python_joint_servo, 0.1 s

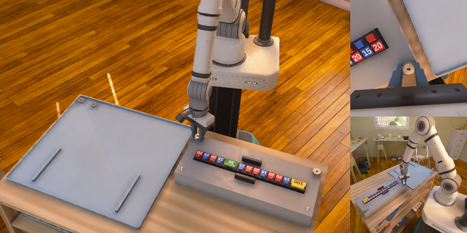R joints 9 33 126 0 21 26, 472 -62 884, 0 0 -100, -56 -83 0, 24. Torso joints 556. Base. Camera 1563 72 2003, -72 -14 -68, -18 98 -2
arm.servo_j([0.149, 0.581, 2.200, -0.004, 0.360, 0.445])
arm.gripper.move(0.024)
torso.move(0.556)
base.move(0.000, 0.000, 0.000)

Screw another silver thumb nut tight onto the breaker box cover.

arm.servo_j([0.149, 0.587, 2.199, -0.004, 0.357, 0.999])
arm.gripper.move(0.000)
